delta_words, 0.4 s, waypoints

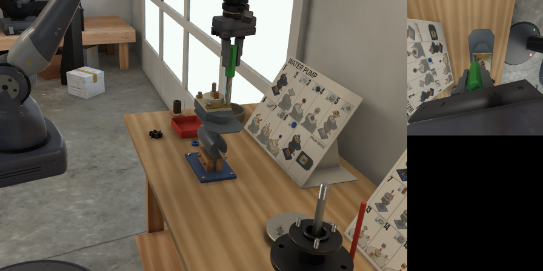R 89 358 1203, -1 100 0, -83 -1 -55, 25. Base. Camera 700, 2 43 90, 100 -4 0

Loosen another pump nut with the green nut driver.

R right 0 tipaway 1 ccw 55 close 25 B500500500
